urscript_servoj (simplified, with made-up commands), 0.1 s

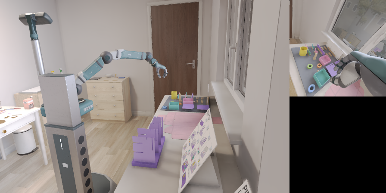R joints 46 45 54 39 18, 603 -529 333, 21 5 -98, 50 -86 6, 19, tips 15 30 124, 21 64 126, 5 64 126. Torso joints 649. Base. Camera -1120 -1064 669, 89 37 -28, 37 -93 -5
servoj([0.8038, 0.7870, 0.9416, 0.6808, 0.3070])
rq_move(203)
set_thumb([0.015, 0.030, 0.124])
set_index([0.021, 0.064, 0.126])
set_middle([0.005, 0.064, 0.126])
set_torso([0.649])
set_base([0.000, 0.000, 0.0000])

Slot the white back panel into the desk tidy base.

servoj([0.8042, 0.7881, 0.9399, 0.6818, 0.3067])
set_base([0.048, -0.001, -0.0330])
